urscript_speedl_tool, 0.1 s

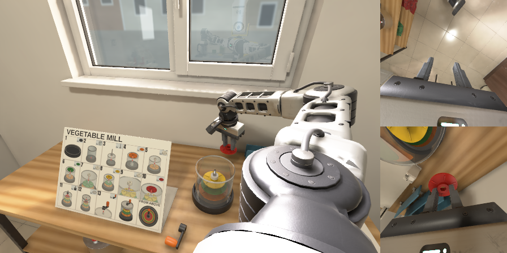R 162 425 603, 16 97 16, -71 0 71, 27. L -392 240 -167, 0 100 0, 4 0 -100, 49. Base. Head -62 29. Camera 1378, 0 49 87, 100 0 0

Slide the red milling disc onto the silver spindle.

speedl(in_tool([0.115, -0.047, -0.108, -0.07, 0.01, -0.29]), a=5) # right
rq_move(252) # right
speedl(in_tool([0.000, 0.000, 0.000, 0.00, 0.00, 0.00]), a=5) # left
rq_move(142) # left
set_base([0.000, 0.000, 0.00])
set_head([0.00, 0.00])
